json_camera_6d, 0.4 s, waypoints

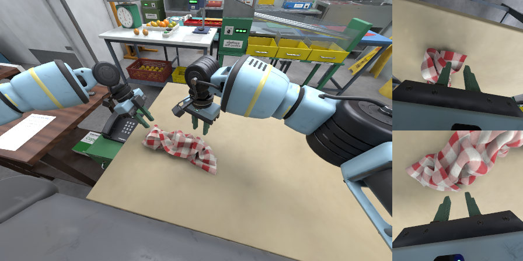R 16 -7 485, 0 65 76, -80 -46 39, 35. L -195 -36 535, 40 66 63, 24 -74 63, 30. Base. Camera 442, 0 -64 -77
{"right": {"position": [0.016, -0.007, 0.485], "rotation": [-0.606, 0.607, -0.514, -0.795, -0.464, 0.390], "gripper": 0.035}, "left": {"position": [-0.195, -0.036, 0.535], "rotation": [-0.883, 0.102, 0.457, 0.240, -0.741, 0.628], "gripper": 0.030}, "base": [0.000, 0.000, 0.000]}

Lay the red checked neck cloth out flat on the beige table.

{"right": {"position": [0.015, 0.032, 0.533], "rotation": [-0.610, 0.606, -0.510, -0.792, -0.469, 0.391], "gripper": 0.035}, "left": {"position": [-0.176, -0.006, 0.563], "rotation": [-0.885, 0.108, 0.453, 0.231, -0.743, 0.628], "gripper": 0.030}, "base": [0.000, 0.000, 0.000]}
